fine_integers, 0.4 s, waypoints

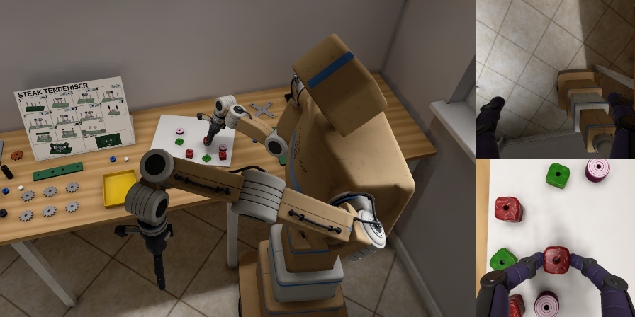R 372 -469 46, 34 -7 -94, -21 -98 0, 26, tips 0 -21 146, 0 22 146. L 483 257 438, 0 0 -100, 0 -100 0, 126, tips 0 75 146, 0 -74 147. Base. Camera 347 701 1336, -6 -63 -77, -100 8 1
37175,-46924,4585,30420,-3218,5441,2595,0,-2055,14560,0,2200,14605,48295,25676,43769,-31407,14,53,12610,0,7455,14602,0,-7408,14653,0,0,0

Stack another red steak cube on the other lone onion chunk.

33912,-51492,9965,29858,-5594,5251,1095,0,-1135,14233,0,817,14162,48271,25670,43786,-31414,11,52,12610,0,7455,14602,0,-7408,14653,0,0,0
